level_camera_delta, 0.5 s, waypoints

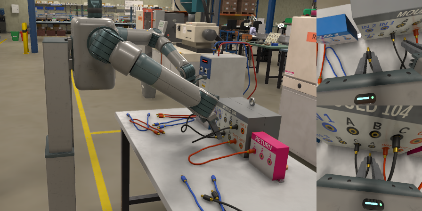R 341 630 1608, 48 87 15, 29 0 -96, 17. L 256 557 1779, 33 94 10, 29 0 -96, 17. Base. Camera 1544, 1 28 96, 100 -3 0

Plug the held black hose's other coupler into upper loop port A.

R506504501500500500483 L501499499500500500483
